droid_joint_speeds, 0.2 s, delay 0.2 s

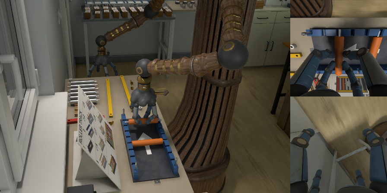R joints 101 46 -112 77 47 -66 -96, 418 -621 656, 0 0 -100, 0 100 0, 195, tips 0 -110 179, 109 0 179, 0 109 179, -109 0 179. L joints 62 72 -122 115 59 -70 3, 514 267 858, 0 0 -100, -49 87 0, 35, tips 0 29 178, 25 -1 177, 2 -25 178, -26 2 178. Torso joints 479. Base. Camera 1091 1406 1753, -39 -76 -51, -90 44 3

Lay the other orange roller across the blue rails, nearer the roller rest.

[0.00, 0.00, 0.00, 0.00, 0.00, 0.00, 0.00, 0.00, 0.000, 0.000, 0.000, 0.000, 0.000, 0.000, 0.000, 0.000, 0.000, 0.000, 0.000, 0.000, 0.00, -0.07, -0.05, -0.08, -0.06, 0.05, 0.00, 0.90, 0.000, 0.000, 0.000, 0.000, 0.000, 0.000, 0.000, 0.000, 0.000, 0.000, 0.000, 0.000, 0.000, 0.000, 0.000, 0.00]
